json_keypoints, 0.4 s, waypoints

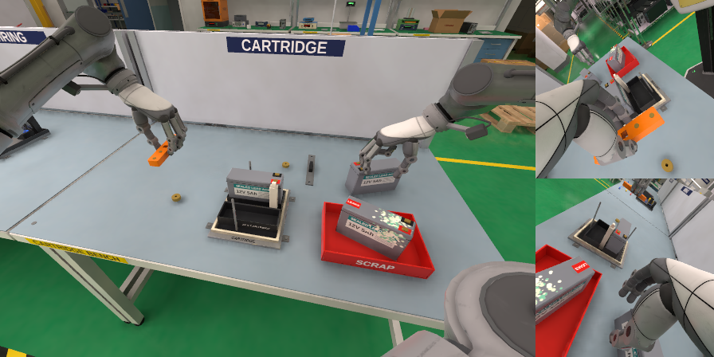R 431 -487 137, -1 1 -100, 69 73 0, 53, tips 13 16 134, 26 86 136, 7 85 136, -11 44 71. L 678 7 190, 0 0 -100, 57 82 0, 20, tips 15 -32 134, 25 -69 135, 6 -68 136, -11 -68 131. Base. Head -24 39. Camera 133 -37 484, 71 -31 -63, -40 -92 0
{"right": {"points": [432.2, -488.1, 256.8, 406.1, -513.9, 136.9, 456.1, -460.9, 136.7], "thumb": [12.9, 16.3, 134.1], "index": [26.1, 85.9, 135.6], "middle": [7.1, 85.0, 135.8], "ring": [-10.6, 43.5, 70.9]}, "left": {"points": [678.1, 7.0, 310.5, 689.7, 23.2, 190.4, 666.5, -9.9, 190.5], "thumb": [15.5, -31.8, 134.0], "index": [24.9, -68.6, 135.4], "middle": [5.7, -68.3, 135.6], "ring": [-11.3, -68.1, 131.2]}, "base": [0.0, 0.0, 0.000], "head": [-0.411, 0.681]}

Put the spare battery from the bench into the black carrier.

{"right": {"points": [454.7, -508.9, 256.8, 422.5, -525.7, 136.8, 486.7, -491.4, 136.8], "thumb": [12.8, 16.6, 134.1], "index": [26.1, 84.9, 135.6], "middle": [7.1, 84.9, 135.8], "ring": [-10.6, 43.4, 70.3]}, "left": {"points": [677.4, 7.2, 310.5, 685.0, 17.4, 190.5, 670.9, -2.8, 190.4], "thumb": [16.5, -56.8, 125.0], "index": [23.7, -53.6, 130.4], "middle": [6.3, -60.3, 132.4], "ring": [-11.3, -66.1, 131.2]}, "head": [-0.409, 0.681]}
